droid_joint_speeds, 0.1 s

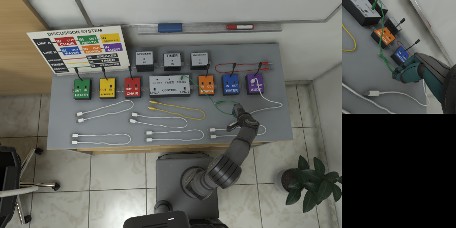R joints 40 7 -5 129 61 28 -97, 384 -211 101, 0 -4 -100, 100 0 0, 0, tips 14 35 104, 19 41 105, 5 38 53. Torso joints 474. Base. Camera 113 136 1280, 23 -2 -97, -4 -100 2

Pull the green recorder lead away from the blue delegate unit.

[0.00, -0.23, 0.01, 0.30, 0.09, -0.05, -0.11, 1.00, 0.000, 0.000, 0.000, 0.000, 0.000, 0.000, 0.000, 0.000, 0.000, 0.000, 0.000, 0.000, 0.00]
